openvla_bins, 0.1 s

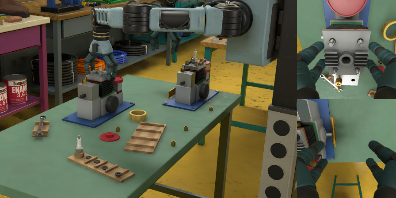R 71 -219 2034, -3 94 33, -89 -18 43, 75, tips 19 -45 131, 19 46 131, -19 46 131, -19 -45 131. L -182 -97 1800, -4 95 32, 89 18 -42, 76, tips 19 46 131, 19 -46 131, -19 -46 131, -19 45 131. Base. Camera 648, 3 -95 -32

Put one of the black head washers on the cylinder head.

128 128 128 128 128 128 169 128 128 128 128 128 128 128 128 128 128 128 128 128 128 128 128 128 128 185 128 128 128 128 129 128 128 129 128 128 128 128 128 128 128
